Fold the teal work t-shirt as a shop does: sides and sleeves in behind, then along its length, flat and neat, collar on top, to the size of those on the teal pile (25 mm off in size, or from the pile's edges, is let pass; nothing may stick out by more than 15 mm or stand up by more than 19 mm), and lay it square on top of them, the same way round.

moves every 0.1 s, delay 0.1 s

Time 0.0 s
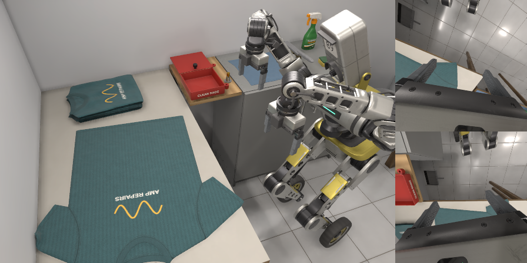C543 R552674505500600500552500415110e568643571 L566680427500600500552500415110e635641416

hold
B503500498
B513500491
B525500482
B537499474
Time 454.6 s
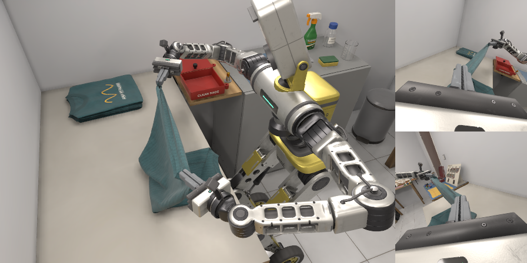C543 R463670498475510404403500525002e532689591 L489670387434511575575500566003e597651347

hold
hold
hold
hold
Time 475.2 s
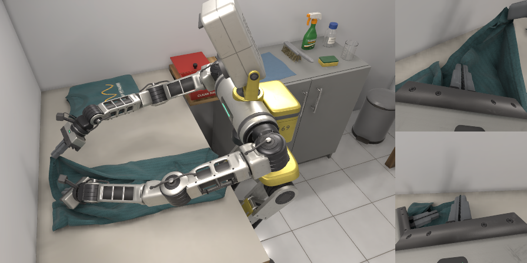C543 R365717448429556457448500586002e457698518 L376740423427555541548498588004e485690389

L493496496502493504500
L492497496502492504500
L492498496501492504500
L492498496501493504500
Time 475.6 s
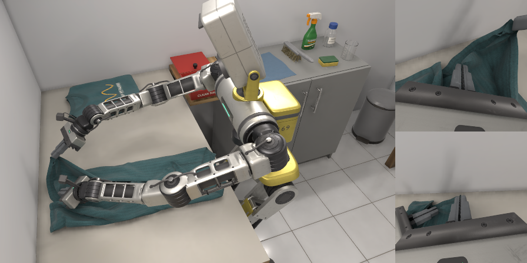C543 R365717448429556457448500586002e457698518 L373738422420550533538499593004e484690389

L494500496501495502500
L496501498500496501500
L498500499500498501500
hold
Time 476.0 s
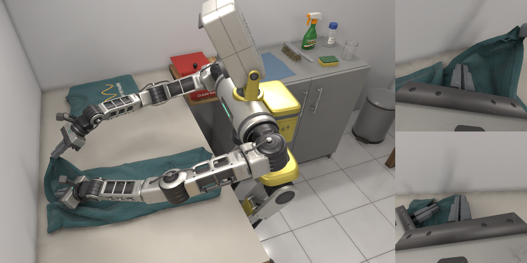C543 R365717448429556457448500586002e457698518 L371738421417547529532499595004e484689391

hold
hold
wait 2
L503501504499500498500
L507503506499500496500
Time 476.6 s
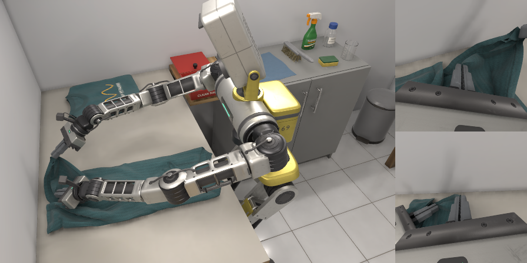C543 R365717448429556457448500586002e457698518 L371738421417549529532499595004e483688391

L509503507499500496500
L509504505499500496516
L506503502
hold
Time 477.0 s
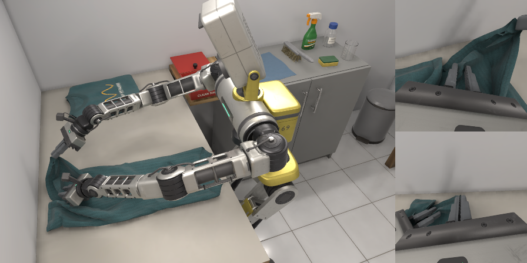C543 R365717448429556457448500586002e457698518 L375739423420553528532499595020e482682389

hold
L500500500500500500516
hold
L500499500
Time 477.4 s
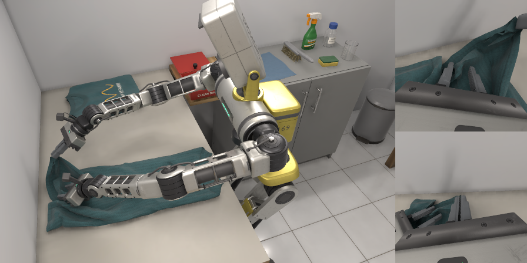C543 R365717448429556457448500586002e457698518 L375740423420553528532498595036e482682389

L501496500
L501492500499500499500
L502485499
L505480497499500498503
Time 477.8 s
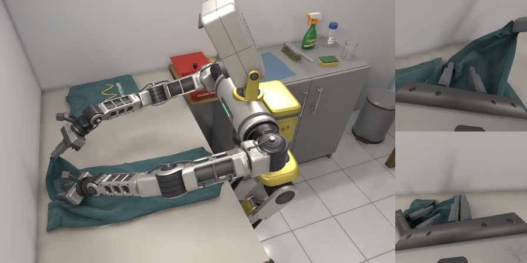C543 R364717448429556457448500586002e457698518 L375736423421554528532499595036e482677388

L510474491499500497500
L515470488499501497500e507468475
L519467486498501496500e514475466
L521467484498501495503
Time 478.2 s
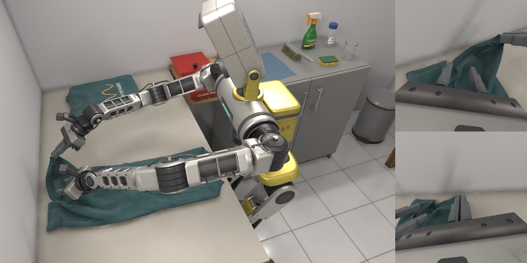C543 R365717448429556457448500586002e457698518 L381723418423558527533500595039e485663378

L524469482498502495500
L526472481498502494500
L528475480497502493500
L530477480497502493500
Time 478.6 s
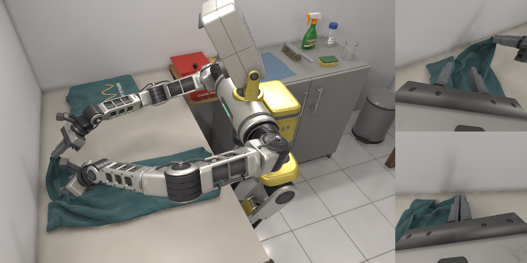C543 R365717448429556457448500586002e457698518 L392710409429566526535500594042e493653365

L531481481498502493500
L531484483498502493503
L527488487497502493500
L522492491498502494500
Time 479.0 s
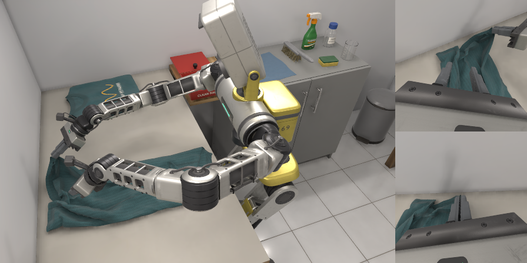C543 R365717448429556457448500586002e457698518 L405703402437573525537500593045e503647356

L516496494499502495500
L510498496499501497500
L504499499
hold
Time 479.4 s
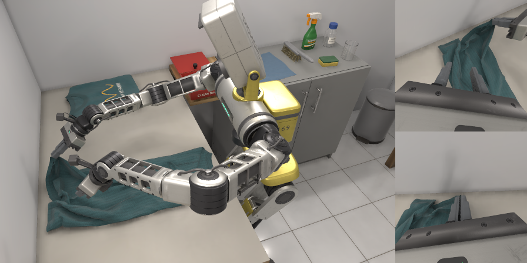C543 R365717448429556457448500586002e457698518 L410701400440576525538500592045e506645354

hold
L500500500
hold
R499500499
R497499496500500501500
R496499492499500502500
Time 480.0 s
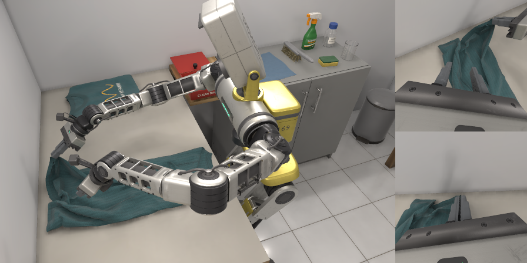C543 R364717448429556457448500586002e457698517 L410701400441576525538500592045e506645354

R495499489499500502500
R495500485498500503500
R497500479498500503500
R498502476499500503500
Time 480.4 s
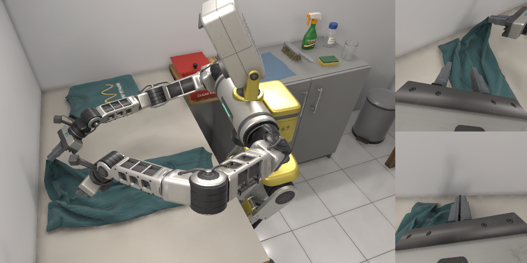C543 R362717442427552455448500585002e457697511 L410701400440576525538500592045e506645354

R499503475499500503500
R501506475499500502500
R503509476499500502500
R503511477
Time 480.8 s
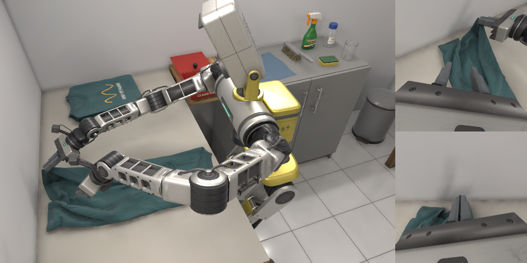C543 R362719431425549455448500585002e458697502 L410701400440576525538500592045e506645354

R503514479499501501500
R504517481
R505520484500500499500
R504521489
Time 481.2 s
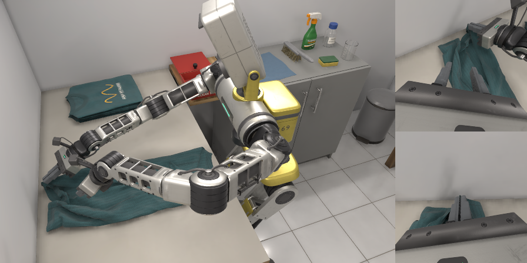C543 R364726422425547454448500586002e460697493 L410701400440576525538500592045e506645354

R503520492501500499500
R502518496501500499500
R501514498501500499500
R501510500
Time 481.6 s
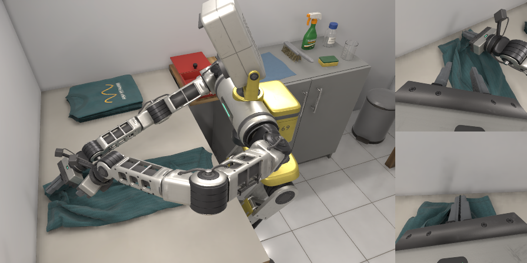C543 R365734419426549455448500585002e462697487 L410701400440576525538500592045e506645354

R500505500500500499500
hold
R500500500
hold
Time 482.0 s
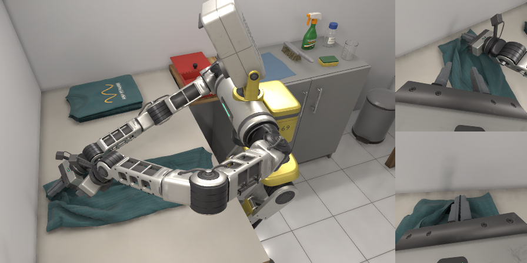C543 R365736418426550455448500585002e462697487 L410701400440576525538500592045e506645354

hold
R500502500500500500520
R500504500500500500527
hold
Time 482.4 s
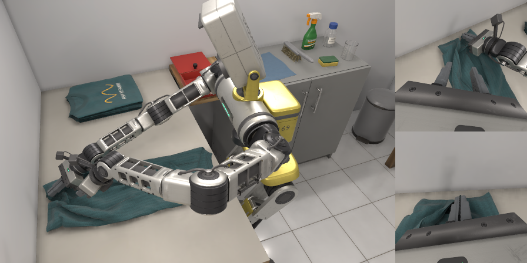C543 R365736418426550455448500585017e462697486 L410701400440576525538500592045e506645354

hold
R500500500
hold
R500497500 L501500500
R501493501e495499507 L502500500500499499500
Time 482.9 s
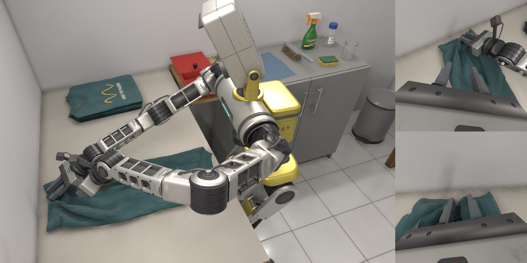C543 R365736418426550455448500585029e462697486 L410702400441576525538500592045e506645354

R502488503501500499500 L504501500501496499500
R504483504501500498504 L506502500501495499500
R508477506500501496500 L508502499502493498500
R512473510501501495504 L510502500503492498500
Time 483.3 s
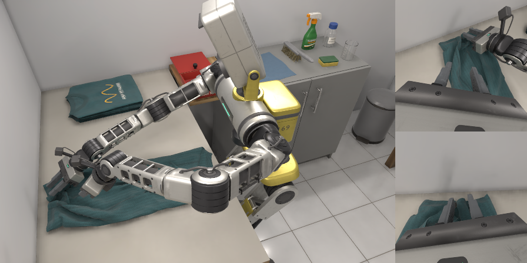C543 R367729420428553456448501586033e460697494 L413702400440577522531497595045e507643353

R516471514501501493500 L512504501503491497500
R520472516501500491503 L512504501503490497500
R524474518501500490500 L512505502504490497500
R527476520501501489503 L513505503504490496500
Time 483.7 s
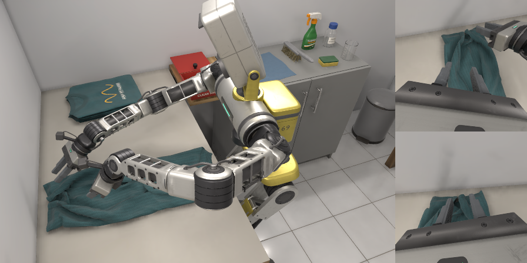C543 R376717427434562457450506586038e457696506 L418704400441579517517491598045e509640353

R529480520501501488500 L513506502504490496500
R531483520501500488500 L512506503504490496500
R533487521501500487500 L512506504505490496500
R535491521501501486503 L513507505505491496500
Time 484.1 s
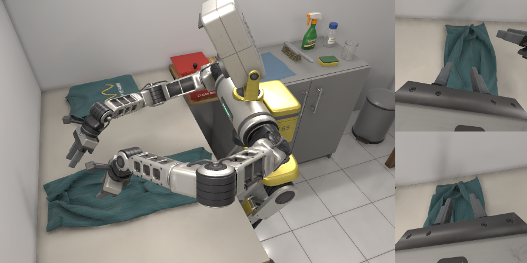C543 R390709436446573459452514587041e456695516 L424706402443581514501484599045e510639354

R534497519501501486500 L512507504504492497500e501506496
R532501516500501487500 L510507504504492497500e501510494
R527504512500500489500 L509506504504494497500
R521506509500500492500 L507504503503496498500
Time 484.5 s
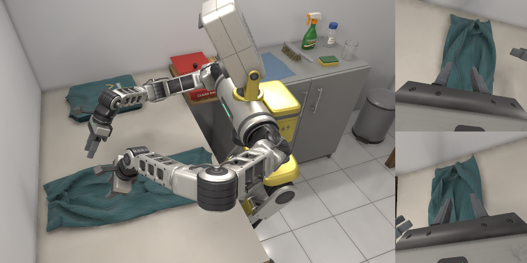C543 R404709444460582460457522587044e457696522 L429709403446583513489478597045e510641352

R514505505500500494500 L504502502502497499500
R508504502500500496500 L503502501501498499500
R503502501
hold
